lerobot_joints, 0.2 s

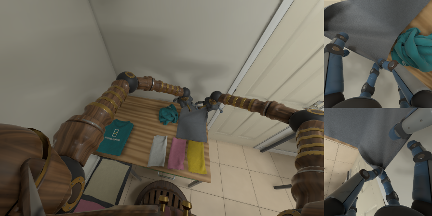R joints 42 81 -113 85 53 -57 77, 856 -296 998, 44 -13 -89, 85 -24 46, 0, tips 0 -3 178, 115 0 177, 6 13 184, -116 0 177. L joints 9 84 -117 72 64 -46 65, 857 -76 998, 45 -13 -89, -85 25 -46, 0, tips 0 12 182, 116 0 177, 0 -6 182, -116 0 177. Torso joints 531. Base. Head 11 49. Camera 117 12 1772, 64 12 -76, 18 -98 0
{"right_j1.pos": 41.5, "right_j2.pos": 81.0, "right_j3.pos": -112.8, "right_j4.pos": 84.6, "right_j5.pos": 52.9, "right_j6.pos": -56.7, "right_j7.pos": 76.6, "right_grip.pos": 0, "right_thumb_x.pos": 0.0, "right_thumb_y.pos": -3.3, "right_thumb_z.pos": 178.1, "right_index_x.pos": 114.9, "right_index_y.pos": 0.0, "right_index_z.pos": 176.8, "right_middle_x.pos": 6.2, "right_middle_y.pos": 13.4, "right_middle_z.pos": 184.0, "right_ring_x.pos": -116.0, "right_ring_y.pos": 0.0, "right_ring_z.pos": 176.5, "left_j1.pos": 8.6, "left_j2.pos": 84.0, "left_j3.pos": -117.4, "left_j4.pos": 71.5, "left_j5.pos": 64.2, "left_j6.pos": -46.3, "left_j7.pos": 64.8, "left_grip.pos": 0, "left_thumb_x.pos": 0.0, "left_thumb_y.pos": 12.1, "left_thumb_z.pos": 182.4, "left_index_x.pos": 115.6, "left_index_y.pos": -0.1, "left_index_z.pos": 177.0, "left_middle_x.pos": 0.0, "left_middle_y.pos": -5.5, "left_middle_z.pos": 181.6, "left_ring_x.pos": -115.6, "left_ring_y.pos": -0.1, "left_ring_z.pos": 176.9, "t1.pos": 531.0, "forward.pos": 0.0, "left.pos": 0.0, "turn_left.pos": 0.0, "pan.pos": 10.6, "tilt.pos": 49.0}

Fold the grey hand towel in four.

{"right_j1.pos": 41.5, "right_j2.pos": 81.0, "right_j3.pos": -112.8, "right_j4.pos": 84.7, "right_j5.pos": 52.8, "right_j6.pos": -56.8, "right_j7.pos": 76.7, "right_grip.pos": 0, "right_thumb_x.pos": 0.0, "right_thumb_y.pos": 7.8, "right_thumb_z.pos": 171.6, "right_index_x.pos": 115.7, "right_index_y.pos": 0.0, "right_index_z.pos": 176.7, "right_middle_x.pos": 0.1, "right_middle_y.pos": -14.9, "right_middle_z.pos": 167.1, "right_ring_x.pos": -116.0, "right_ring_y.pos": 0.0, "right_ring_z.pos": 176.4, "left_j1.pos": 8.8, "left_j2.pos": 84.1, "left_j3.pos": -117.4, "left_j4.pos": 71.7, "left_j5.pos": 64.0, "left_j6.pos": -46.2, "left_j7.pos": 64.9, "left_grip.pos": 0, "left_thumb_x.pos": 0.0, "left_thumb_y.pos": -8.7, "left_thumb_z.pos": 170.4, "left_index_x.pos": 116.0, "left_index_y.pos": -0.1, "left_index_z.pos": 177.2, "left_middle_x.pos": 0.4, "left_middle_y.pos": 18.2, "left_middle_z.pos": 167.7, "left_ring_x.pos": -116.3, "left_ring_y.pos": -0.1, "left_ring_z.pos": 176.8, "t1.pos": 531.0, "forward.pos": 0.0, "left.pos": 0.0, "turn_left.pos": 0.0, "pan.pos": 10.6, "tilt.pos": 49.0}
